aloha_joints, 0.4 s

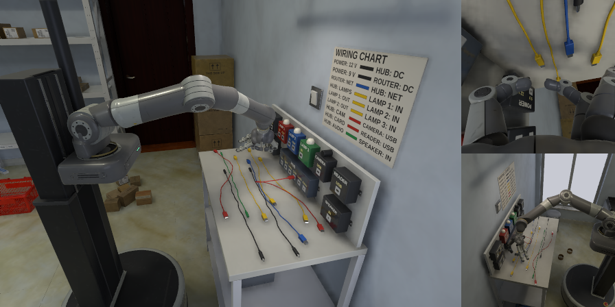R joints 8 71 52 71 -44 46 -145, 726 359 73, 9 49 -87, -97 25 5, 22, tips 0 -24 158, 30 124 158, 0 22 160, -30 123 159. Torso joints 780. Camera 507 -860 671, 4 89 -45, 100 -4 -1
[0.145, 1.236, 0.902, 1.241, -0.762, 0.811, -2.523, 0.15, 0.000, -0.024, 0.158, 0.030, 0.124, 0.158, 0.000, 0.022, 0.160, -0.030, 0.123, 0.159, 0.780]

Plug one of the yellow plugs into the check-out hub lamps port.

[0.147, 1.244, 0.897, 1.246, -0.762, 0.791, -2.514, 0.15, 0.000, -0.024, 0.158, 0.030, 0.125, 0.157, 0.000, 0.021, 0.161, -0.030, 0.125, 0.156, 0.780]
